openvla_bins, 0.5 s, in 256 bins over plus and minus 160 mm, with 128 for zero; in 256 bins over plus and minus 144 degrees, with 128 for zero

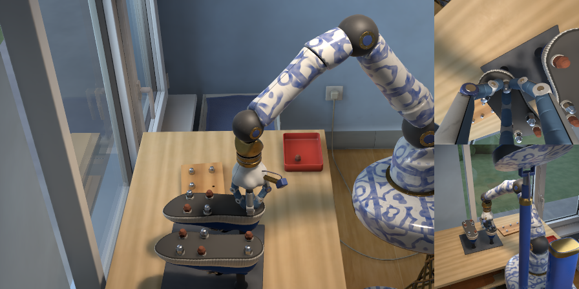R 85 157 1619, 5 80 60, -89 31 -33, 13, tips 0 -15 145, 13 6 145, -13 7 146. Base. Camera 1278, -6 -80 -60

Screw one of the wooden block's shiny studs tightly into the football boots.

128 128 128 131 173 162 1 128 128 128 128 128 128 128 128 128 128 128 128
